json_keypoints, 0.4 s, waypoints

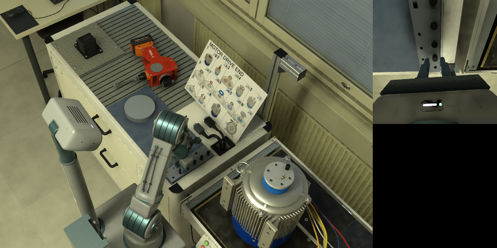R 379 173 60, 0 0 -100, 4 -100 0, 27. Base. Camera -273 -620 1798, 38 45 -81, 78 -63 2
{"arm": {"points": [379.4, 173.2, 179.7, 377.9, 196.8, 59.8, 379.8, 149.9, 59.7]}, "base": [0.0, 0.0, 0.000]}

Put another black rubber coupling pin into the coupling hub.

{"arm": {"points": [378.7, 172.7, 161.6, 377.4, 196.4, 41.7, 379.3, 149.4, 41.6]}, "base": [-0.1, 0.0, 0.000]}
